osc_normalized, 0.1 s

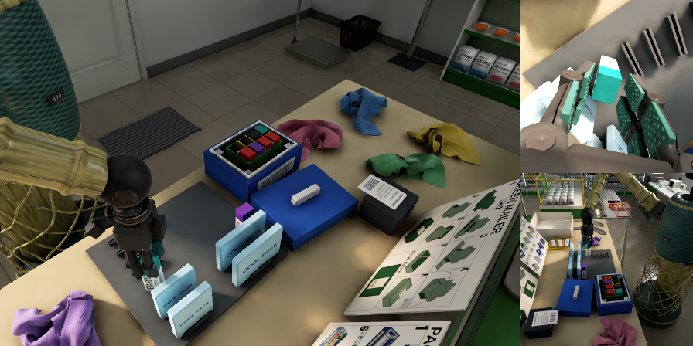R 674 -355 119, 0 0 -100, -25 97 0, 40. Base. Camera 968 -676 756, -16 70 -69, 96 28 6

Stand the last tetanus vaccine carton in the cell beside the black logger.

[0.000, 0.001, -0.007, 0.000, 0.000, 0.000, 0.29, 0.000, 0.000, 0.000]
